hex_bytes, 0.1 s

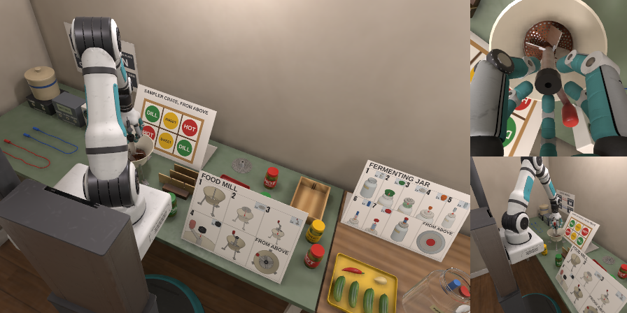R -353 929 996, 0 100 0, -83 0 55, 43, tips 0 -29 147, 27 -9 147, 17 24 147, -18 23 146, -28 -9 147. Base. Camera 1924, 7 71 70, 100 -10 0

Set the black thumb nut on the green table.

8008008008027FCA66BA4800800800800800800800800800800800800800800800800800800
